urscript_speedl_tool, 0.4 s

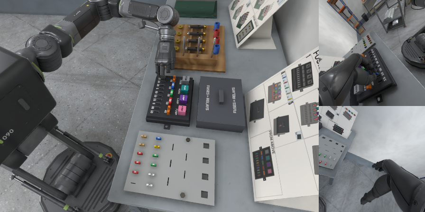R -283 333 28, 0 100 0, 90 0 -43, 96, tips 15 -12 123, 21 106 124, 4 106 125, -13 107 122, -28 104 102. L -24 589 595, 0 100 -8, 17 8 98, 0, tips 15 -39 124, 24 -53 125, 6 -54 125, -10 -43 56, -22 -42 51. Base. Camera 655, -5 81 59, 100 6 0

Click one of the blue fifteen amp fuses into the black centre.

speedl(in_tool([0.000, 0.000, 0.000, 0.00, 0.00, 0.00]), a=5) # right
rq_move(0) # right
set_thumb([0.000, 0.000, 0.000]) # right
set_index([0.000, 0.000, 0.000]) # right
set_middle([0.000, 0.000, 0.000]) # right
set_ring([0.000, 0.000, 0.000]) # right
set_little([0.000, 0.000, 0.000]) # right
speedl(in_tool([-0.003, 0.037, 0.020, 0.00, 0.00, 0.00]), a=5) # left
rq_move(254) # left
set_thumb([0.000, 0.000, 0.000]) # left
set_index([0.000, 0.000, 0.000]) # left
set_middle([0.000, 0.000, 0.000]) # left
set_ring([0.000, 0.000, 0.000]) # left
set_little([0.000, 0.000, 0.000]) # left
set_base([0.000, 0.000, 0.000])
